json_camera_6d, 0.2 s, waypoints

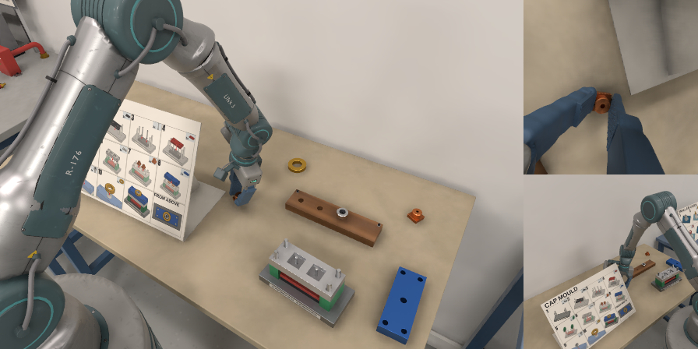R -67 47 1010, -18 61 77, -45 -75 49, 22. Base. Camera 758, -6 -72 -69
{"arm": {"position": [-0.067, 0.047, 1.010], "rotation": [-0.878, 0.260, -0.403, -0.446, -0.749, 0.489], "gripper": 0.022}, "base": [0.000, 0.000, 0.000]}

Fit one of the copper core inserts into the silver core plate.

{"arm": {"position": [-0.066, 0.026, 0.990], "rotation": [-0.902, 0.232, -0.365, -0.400, -0.768, 0.500], "gripper": 0.000}, "base": [0.000, 0.000, 0.000]}
